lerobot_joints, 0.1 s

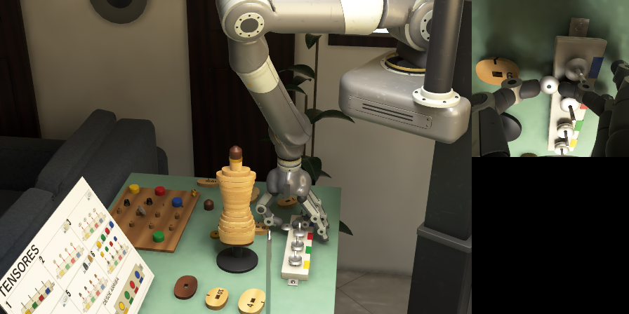R joints -55 78 -23 130 126 40 48, 311 108 27, 0 0 -100, -87 -49 0, 23, tips 0 -26 158, 30 96 176, 0 21 160, -30 97 176. Torso joints 971. Base. Camera -520 1336 981, 56 -69 -45, -78 -63 -1
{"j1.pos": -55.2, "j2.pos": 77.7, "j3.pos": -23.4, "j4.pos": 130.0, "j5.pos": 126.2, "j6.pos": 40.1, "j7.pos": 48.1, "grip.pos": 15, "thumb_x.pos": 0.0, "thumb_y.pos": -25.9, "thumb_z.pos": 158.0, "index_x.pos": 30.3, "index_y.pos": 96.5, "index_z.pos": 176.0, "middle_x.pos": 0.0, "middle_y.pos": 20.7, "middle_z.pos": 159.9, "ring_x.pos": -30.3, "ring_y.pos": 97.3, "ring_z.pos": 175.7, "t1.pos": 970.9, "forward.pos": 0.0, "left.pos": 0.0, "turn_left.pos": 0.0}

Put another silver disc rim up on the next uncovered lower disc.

{"j1.pos": -55.3, "j2.pos": 77.7, "j3.pos": -23.4, "j4.pos": 130.1, "j5.pos": 126.3, "j6.pos": 40.1, "j7.pos": 48.1, "grip.pos": 6, "thumb_x.pos": 0.0, "thumb_y.pos": -22.5, "thumb_z.pos": 156.2, "index_x.pos": 30.3, "index_y.pos": 96.4, "index_z.pos": 176.1, "middle_x.pos": 0.0, "middle_y.pos": 15.7, "middle_z.pos": 157.4, "ring_x.pos": -30.3, "ring_y.pos": 96.9, "ring_z.pos": 175.9, "t1.pos": 971.0, "forward.pos": -0.2, "left.pos": 0.0, "turn_left.pos": 0.0}
